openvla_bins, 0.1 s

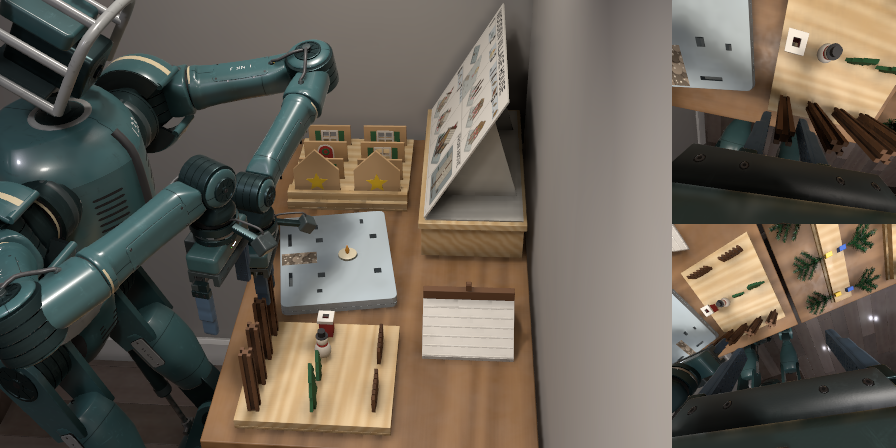R -159 110 1382, 6 80 60, -31 59 -75, 110. L -123 115 1656, 7 80 60, -12 60 -79, 36. Base. Camera 1202, -6 -80 -60

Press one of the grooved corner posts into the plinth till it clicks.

128 128 128 128 128 128 255 128 129 129 128 128 128 84 128 128 128
